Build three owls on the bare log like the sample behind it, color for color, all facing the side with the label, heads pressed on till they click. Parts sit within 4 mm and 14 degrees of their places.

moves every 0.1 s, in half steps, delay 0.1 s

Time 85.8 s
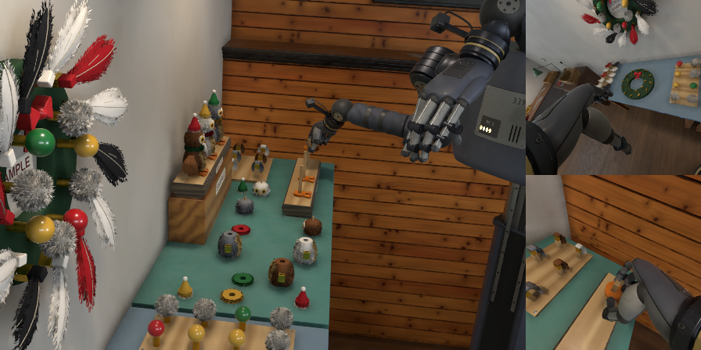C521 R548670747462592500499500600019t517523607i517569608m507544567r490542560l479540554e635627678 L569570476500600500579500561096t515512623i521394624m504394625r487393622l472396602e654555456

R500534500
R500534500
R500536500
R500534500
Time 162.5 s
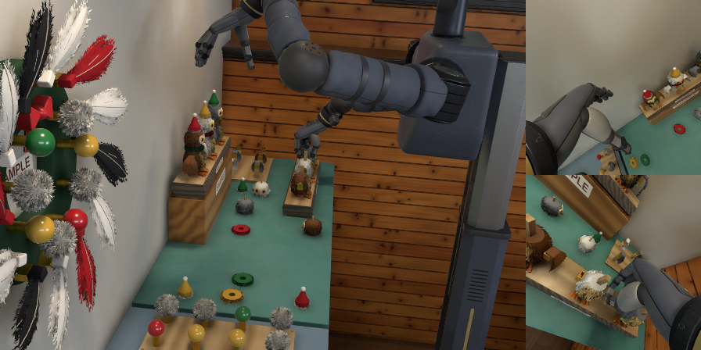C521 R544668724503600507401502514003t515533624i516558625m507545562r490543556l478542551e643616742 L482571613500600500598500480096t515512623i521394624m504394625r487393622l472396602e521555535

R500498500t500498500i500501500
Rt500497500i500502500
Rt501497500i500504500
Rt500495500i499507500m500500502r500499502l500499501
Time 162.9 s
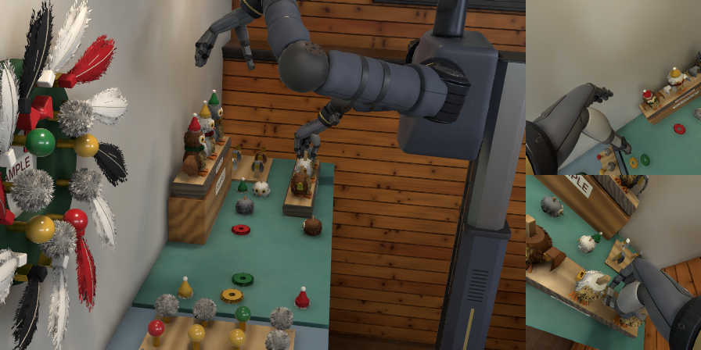C521 R544668724503600507401502514007t515530624i516560625m507545562r490543556l478542551e643616742 L482571613500600500598500480096t515512623i521394624m504394625r487393622l472396602e521555535

Rt500496500m500497504r500497503l501497503
R500494500t500496500i500505500m500499507r500498506l500499504
R500482500t500496500i500505500m499500504r500499504l500499503
R494472503m499500503r500500503l501499505
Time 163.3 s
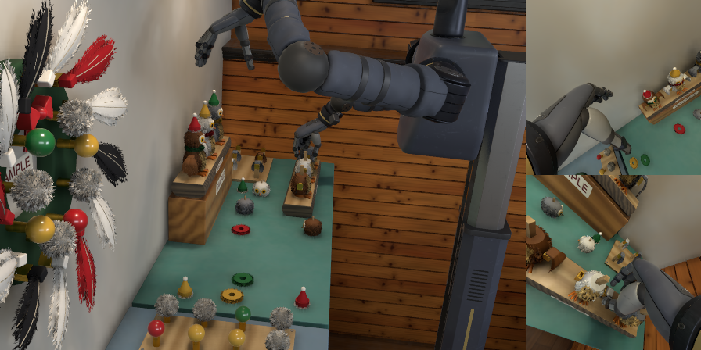C521 R544667724503600507401502514015t515525624i515568625m507543568r490540560l478540554e643616742 L482571613500600500598500480096t515512623i521394624m504394625r487393622l472396602e521555535

R476466514m500500502r500500502
R455464527499498502500m500500502r500500502l501500504
R428472542497498501500m500500502r500500502l500500502
R409480552497500501500m500500502r500500502
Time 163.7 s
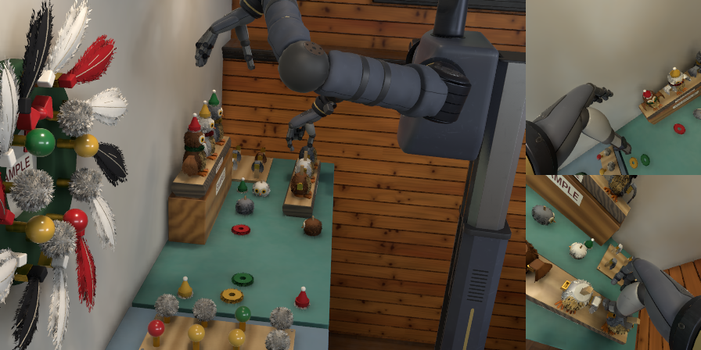C521 R537660728503600507401502514019t515523624i515571625m506543570r490540564l479539559e638614745 L482570613500600500598500480096t515512623i521394624m504394625r487393622l472396602e521555535

R402488555496500503500m500500502r500500502
R402498555496498503500m500500502
R401504557496498503500m500500502
R401508557496500503500m500501502
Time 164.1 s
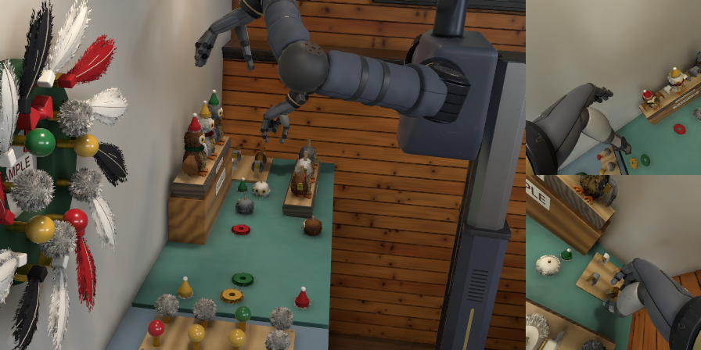C521 R516658740502600504401502513019t515523624i515571625m506543573r490540566l479539560e620617745 L482571613500600500598500480096t515512623i521394624m504394625r487393622l472396602e521555535

R404516556498500503500
R406524553498500503500
R413534550498500503500
R426540541
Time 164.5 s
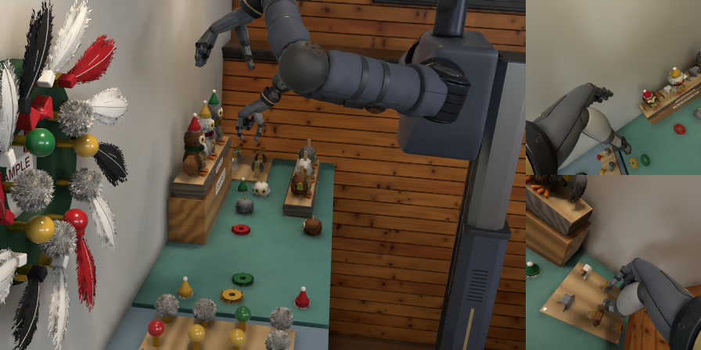C521 R495662752501600501401501513019t515523624i515571625m506544574r490540566l479539560e599620741 L482571613500600500598500480096t515512623i521394624m504394625r487393622l472396602e521555535

R453542526499500502500
R479536513
R494520506
hold
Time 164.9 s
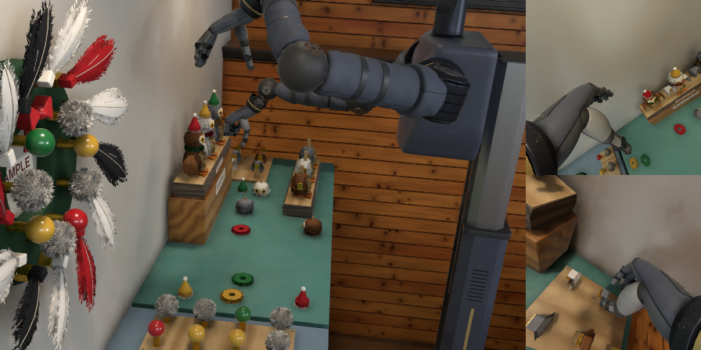C521 R486670757501600499401501512019t515523624i515571625m506544574r490540566l479539560e586620735 L482571613500600500598500480096t515512623i521394624m504394625r487393622l472396602e521555535

hold
R501502498
hold
R500502500t500501500i500499500
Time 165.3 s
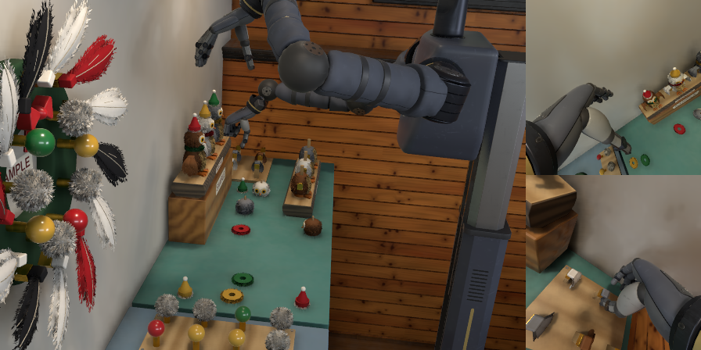C521 R486670757500600500401500512019t515523624i515571625m506544574r490540566l479539560e586620735 L482571613500600500598500480096t515512623i521394624m504394625r487393622l472396602e521555535

R500512500t500504500i500496500
R499528502
R499532502t500504500i500495500
R500522500t500504500i500495500
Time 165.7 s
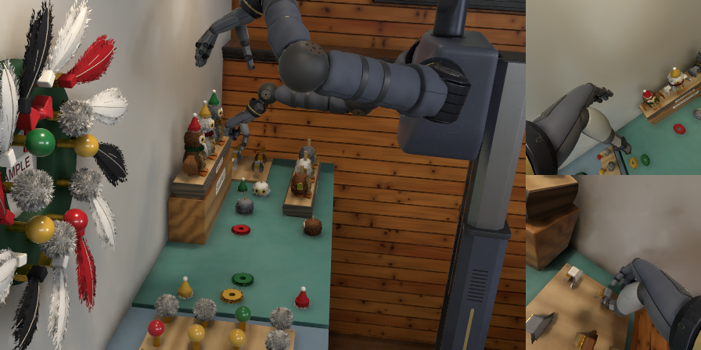C521 R485674757500600500401500512014t515526624i515568625m506544574r490540566l479539560e586621734 L482570613500600500598500480096t515512623i521394624m504394625r487393622l472396602e521555535

R500510500i500495500
Rt500503500i500495500
Rt500503500i501495500
Rt500504500i501495500
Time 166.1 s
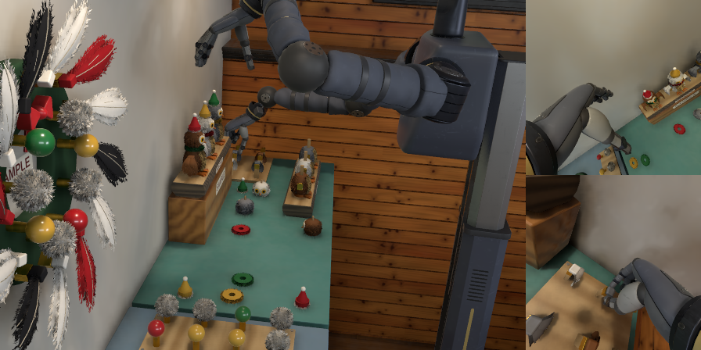C521 R485676758500600500401500512007t515530624i516561626m506544575r490540566l479539560e585622733 L482570613500600500598500480096t515512623i521394624m504394625r487393622l472396602e521555535

Rt500501500i500498500
Rt500506498i500493497m500500498r500500499l500501499
Rt501512496i502488495m500500497r500500497l501500497
R502492501t501514495i502487495m500500497l501500497
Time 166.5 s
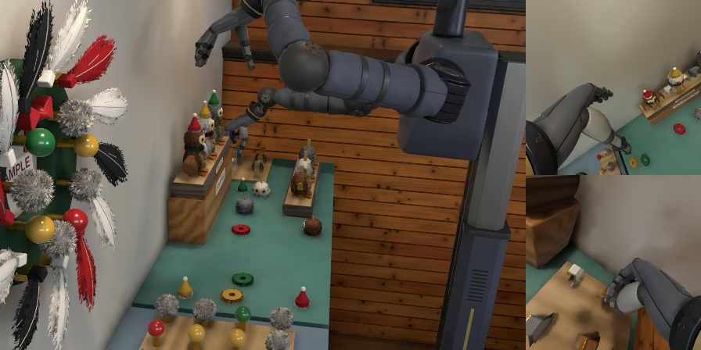C521 R485676758500600500401500512006t515531624i516560625m506544573r490540565l479539559e585622733 L482571613500600500598500480096t515512623i521394624m504394625r487393622l472396602e521555535

R503480499t501514496m500500497r500500497l501501497
R505464498m500500497r500500497l501500497
R512452500m500500497r500500497l500500498
R537442500t501512497m500500497r500500497l500500498
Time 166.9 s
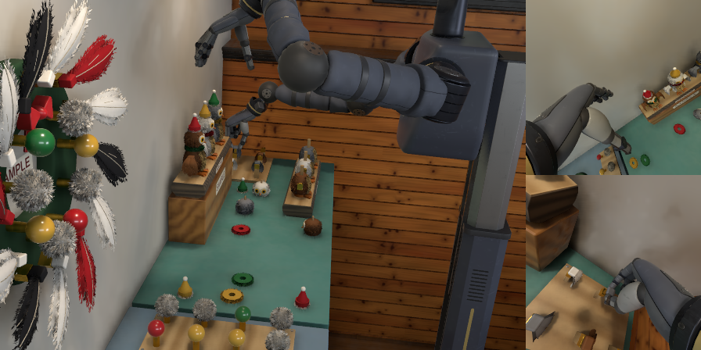C521 R486671757500600500401500512003t515533624i516559625m507544570r490540561l479539555e586621735 L482571613500600500598500480096t515512623i521394624m504394625r487393622l472396602e521555535

R568438497501500498500
R595442498i502488496m500500497r500501498l500501498
R609452497501500498500
R615466496503500499500m500500497r500501498l500501498
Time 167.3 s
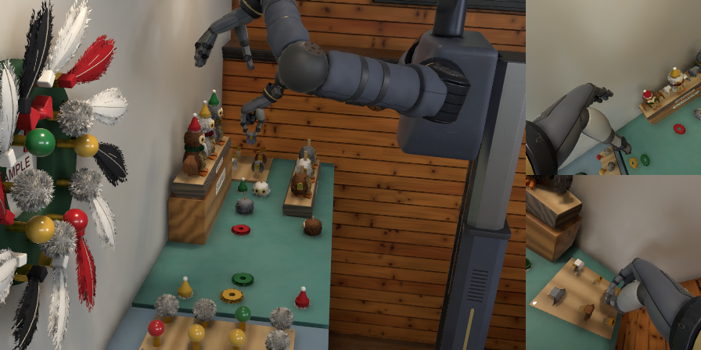C521 R502658757501600501401500513003t515534624i516559625m507544566r490540558l479540553e601619742 L482571613500600500598500480096t515512623i521394624m504394625r487393622l472396602e521555535

R615476496
R605484497m500501498r499501499l500501499e611424535
R592492496499500497500e593422527
R584496494e580466501
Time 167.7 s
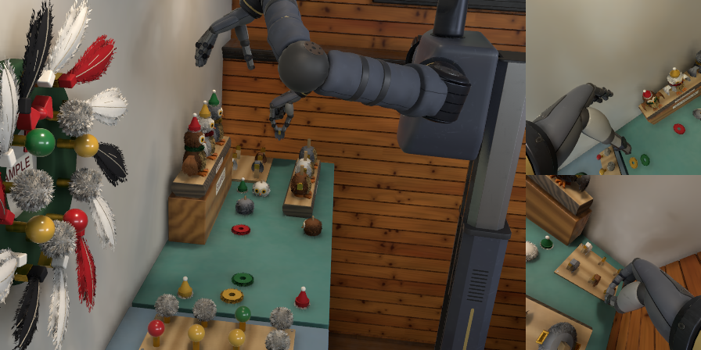C521 R526653757500600503401500513003t515534624i516558625m507545564r490541557l478541551e627607751 L482570613500600500598500480096t515512623i521394624m504394625r487393622l472396602e521555535

R588504494501500498500m500500499r500502499e583520471
R598514498e593538453
R582522500
R552528502501500498500
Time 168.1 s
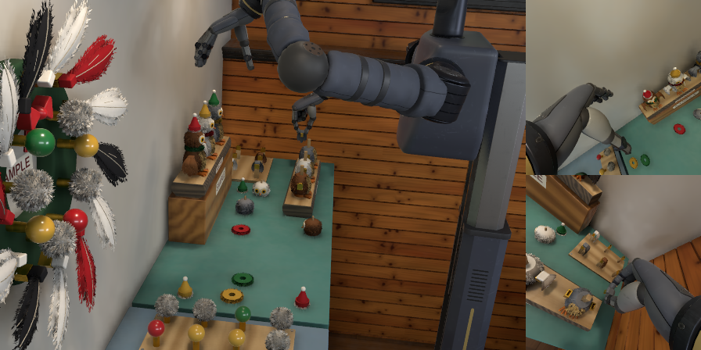C521 R545655755501600504401500513003t515534624i516558625m507545563r490543556l478541551e646607746 L482571613500600500598500480096t515512623i521394624m504394625r487393622l472396602e521555535

R522522501
hold
R499502502501500498500
R500500500
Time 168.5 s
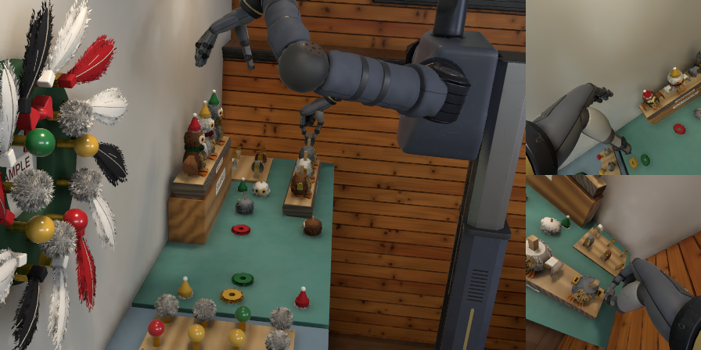C521 R549658756502600504401501513003t515534624i516558625m507545563r490543556l478541551e652610742 L482571613500600500598500480096t515512623i521394624m504394625r487393622l472396602e521555535

hold
R500504500
R500508500
R500510500
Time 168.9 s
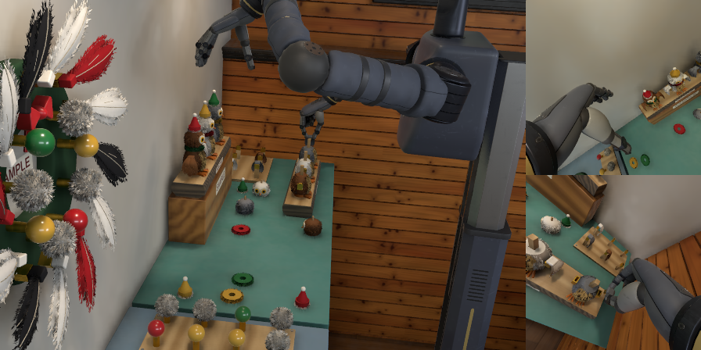C521 R549659756502600504401501513003t515534624i516558625m507545563r490543556l478541551e651609742 L482570613500600500598500480096t515512623i521394624m504394625r487393622l472396602e521555535

R500512500
R500512500
R500512500498500499500t502511496
R499512502
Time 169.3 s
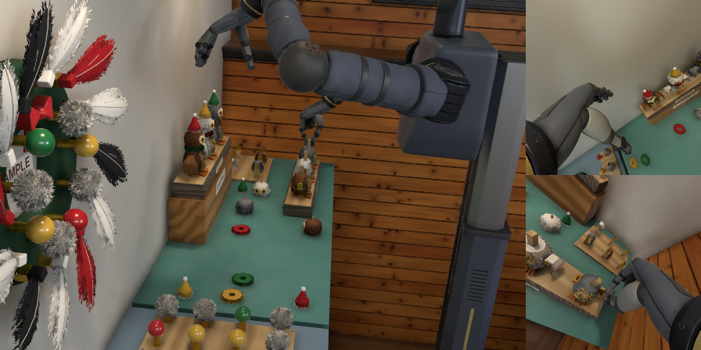C521 R549661756502600504401502513003t515534624i516558625m507545563r490543556l478541551e651610742 L482571613500600500598500480096t515512623i521394624m504394625r487393622l472396602e521555535

R499510502
R500510500
R500510500
R500510500
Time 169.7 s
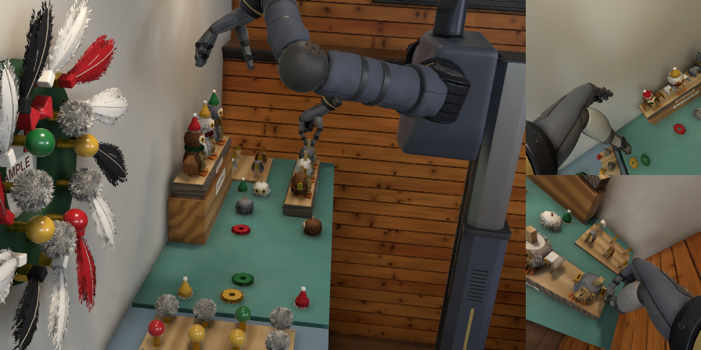C521 R549664756503600504401502513003t516534624i516558625m507545563r490543556l478541551e651611742 L482571613500600500598500480096t515512623i521394624m504394625r487393622l472396602e521555535

R500510500
R500510500
R498510499
R498510499
